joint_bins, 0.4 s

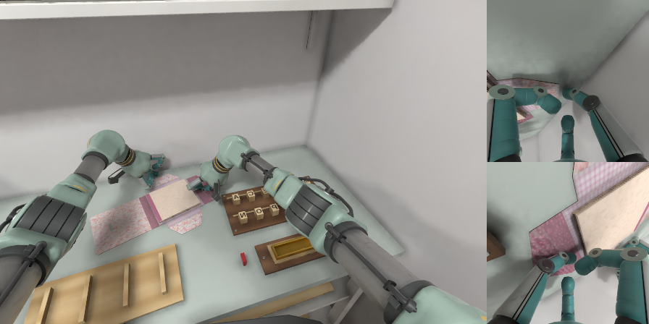R joints 67 -2 -56 40 87 -74 -13, 685 81 6, 25 50 -83, 37 74 56, 14, tips 0 7 143, 17 10 109, -16 10 109. L joints 68 16 -37 29 77 -74 -100, 770 251 15, 46 -26 -85, 49 87 0, 10, tips 0 -1 146, 16 -10 108, -16 -10 108. Torso joints 338. Base. Camera 109 -8 565, 78 -8 -62, -10 -100 0

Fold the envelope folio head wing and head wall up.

128 128 128 129 128 128 128 25 128 124 130 128 128 128 128 128 128 115 138 126 168 128 114 157 18 128 129 128 128 128 128 128 128 128 128 128 128 128
